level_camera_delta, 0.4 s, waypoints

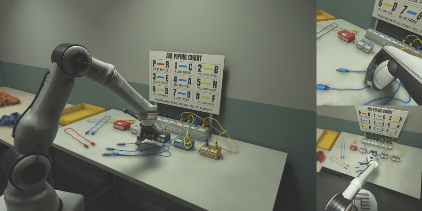R -92 577 1146, -32 94 13, 38 0 93, 0, tips 25 57 155, 26 73 157, 10 64 89, -15 61 79, -31 60 72. Base. Camera 596, 0 30 95, 100 -1 0

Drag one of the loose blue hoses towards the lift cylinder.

R506516495500502499501t501508496i502492495m500500501r500501500l501500500 B500500500
